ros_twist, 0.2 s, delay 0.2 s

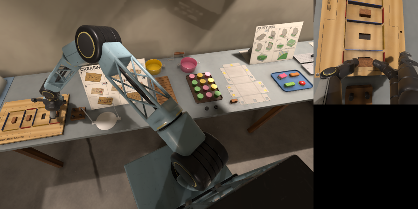R 762 561 63, 23 38 -89, 95 -28 12, 37, tips 0 -31 175, 30 103 173, 0 29 177, -30 94 176. Base. Head -25 56. Camera 5 174 921, 50 -24 -83, -42 -91 0

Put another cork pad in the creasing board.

twist: {linear: {x: -0.003, y: -0.004, z: -0.021}, angular: {x: 0.00, y: 0.00, z: 0.00}}
gripper: {position: 0.022}
thumb: {thumb_x: 0.000, thumb_y: 0.000, thumb_z: 0.000}
index: {index_x: 0.000, index_y: 0.000, index_z: 0.000}
middle: {middle_x: 0.000, middle_y: 0.000, middle_z: 0.000}
ring: {ring_x: 0.000, ring_y: 0.000, ring_z: 0.000}
cmd_vel: {linear: {x: 0.000, y: 0.000}, angular: {z: 0.00}}
head: {pan: 0.00, tilt: 0.00}
